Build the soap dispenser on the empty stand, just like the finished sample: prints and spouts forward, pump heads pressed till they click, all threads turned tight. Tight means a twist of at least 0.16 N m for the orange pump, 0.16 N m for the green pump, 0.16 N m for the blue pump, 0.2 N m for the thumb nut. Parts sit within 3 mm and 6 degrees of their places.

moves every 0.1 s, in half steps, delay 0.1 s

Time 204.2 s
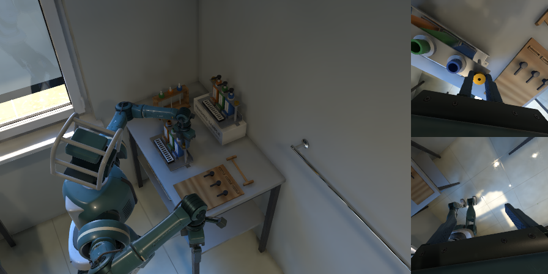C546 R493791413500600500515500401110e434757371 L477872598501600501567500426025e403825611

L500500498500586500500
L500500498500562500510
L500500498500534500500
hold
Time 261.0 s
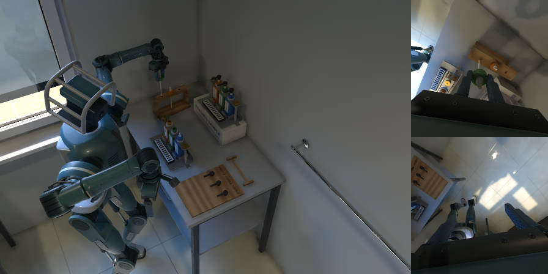C546 R457779448501600500488500401110e389745423 L440837693500600500557500582032e371795665

L526472417500416498500
L529480409500408500500
L529484409498406500500
L529488409498404498500
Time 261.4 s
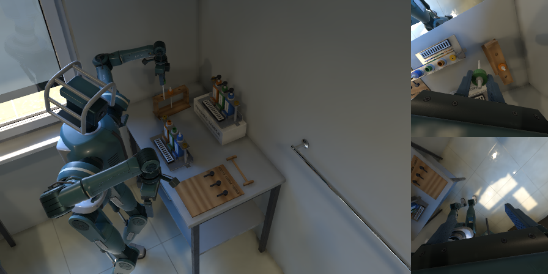C546 R457779448501600500488500401110e389746423 L446831674500600501495499600032e373792666

L529488409500404498500e527500507
L529490409498406500500e539504510
L531492408498406500500e545506512
L529496409500404500500e553506511
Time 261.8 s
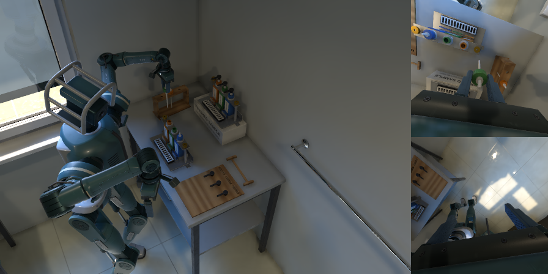C546 R457779448501600500488500401110e390746423 L452829654501600501431500573032e381792668

L529498409500404500500e559508510
L529502411498406498500e565512508
L527504411498408500500
L524508421498418500500
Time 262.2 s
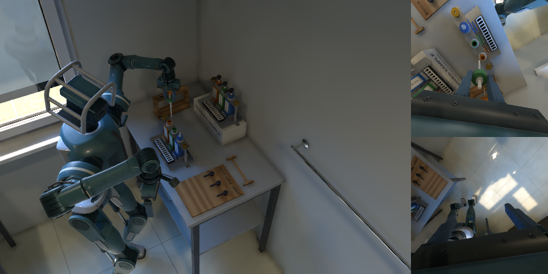C546 R457779448501600500488500401110e389745423 L459829634500600501401500511032e395795669

L522514436500430500500
L514516456500452500500
L506516477500474500500
L503514492498488498500
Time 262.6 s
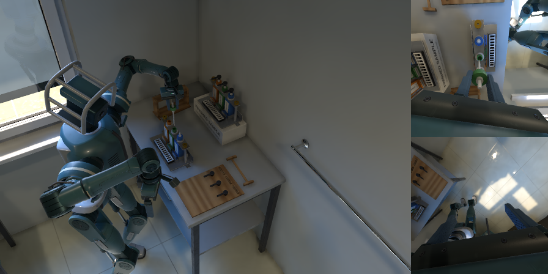C546 R457779448501600500488500401110e389745423 L462832624500600501403500474032e405797669

L502510498
L500506500500500500500
hold
hold
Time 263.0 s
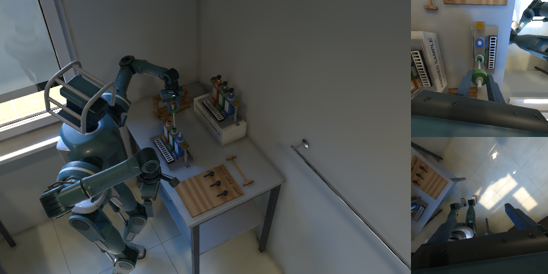C546 R457779448501600500488500401110e389745423 L462834624501600500404501473032e404797669

hold
hold
L498506502
L498514504
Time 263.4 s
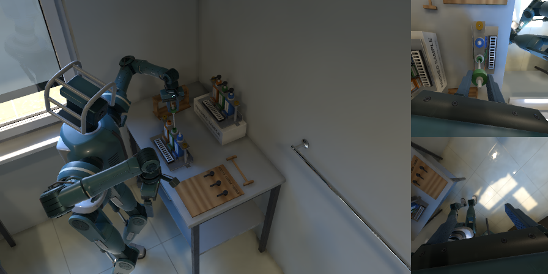C546 R457779448501600500488500401110e389745423 L462834624501600500404501473032e404797669

L498522504
L498530502
L500556500
L500584500
